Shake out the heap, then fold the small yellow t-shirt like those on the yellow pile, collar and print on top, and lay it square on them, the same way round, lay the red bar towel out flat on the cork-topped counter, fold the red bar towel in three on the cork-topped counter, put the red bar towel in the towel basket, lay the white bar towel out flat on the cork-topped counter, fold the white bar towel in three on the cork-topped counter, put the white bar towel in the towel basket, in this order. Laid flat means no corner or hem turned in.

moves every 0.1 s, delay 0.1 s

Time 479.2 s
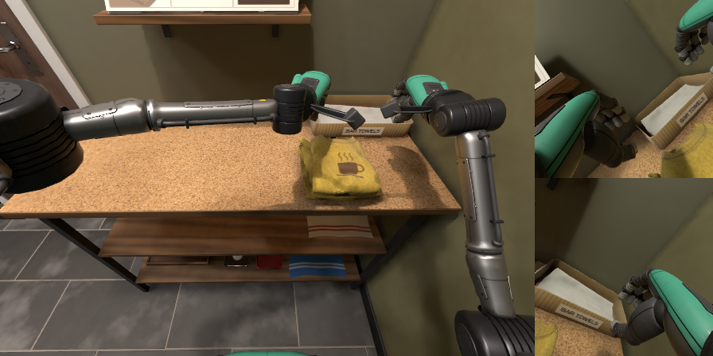C547 R579572375509581558511441580035t515522624i521571625m504572626r487572622l472574609e581596256 L532572375523581554469559426035t515478624i521428626m504428625r487428622l472425609e432538297 E500538

B456521499
B465516499
B476511499
B487506500
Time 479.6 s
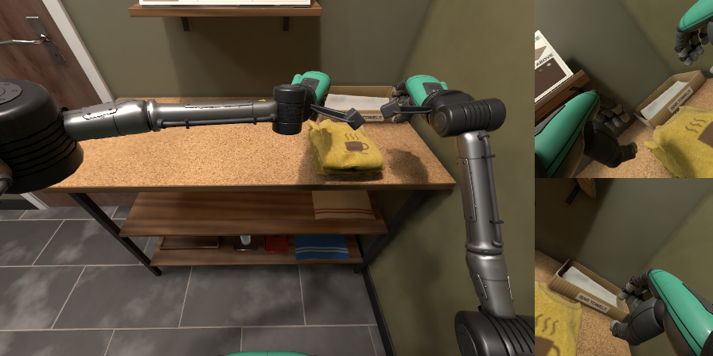C547 R579571375509581559511441580035t515522624i521571625m504572626r487572622l472574609e583597260 L532571375523581554469559426035t515478624i521428626m504428625r487428622l472425609e434538301 E500538

hold
hold
hold
hold
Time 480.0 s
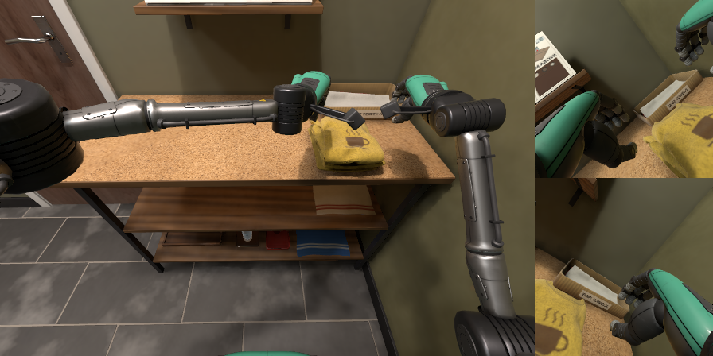C548 R579572375509581558511441580035t515522624i521571625m504572626r487572622l472574609e582596258 L532572375523581554469559425035t515478624i521428626m504428625r487428622l472425609e433538299 E500538

hold
hold
hold
R500500500t500499500i500501500r500501500l500501500 L499500500t500501500
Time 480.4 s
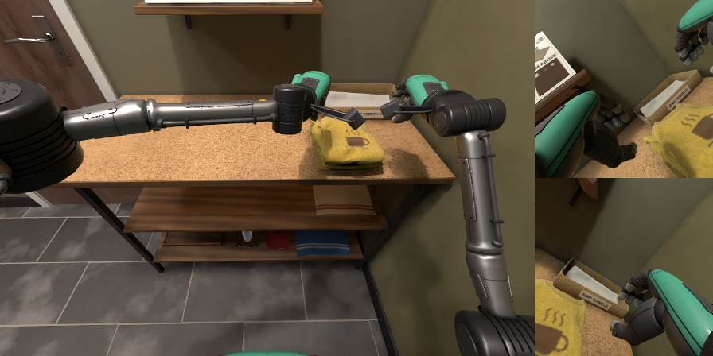C547 R579572375509581558511441580035t515522624i521571625m504572626r487572622l472574609e582596259 L532572375523581554469559425035t515478624i521428626m504428625r487428622l472425609e434538300 E500538

R497499497500499500500t500494500i500506500m500506500r500506500l500506500 L495499496t500506500i500494500m500494500r500494500l500494500
R494498493t500488500i500512500m500511500r500512500l501510500 L490498493500499500500t500512500i500489500m500488500r500488500l501490500
R490498489500498500500t500484500i500516500m500516500r500514500l501515500 L485498489500498500500t500516500i500485500m500484500r500486500l500485500
R488497487500497500500t500482500i500517500m500517500r500516500l500515498 L482498487500498500500t500518500i500483500m500483500r500484500l500485498
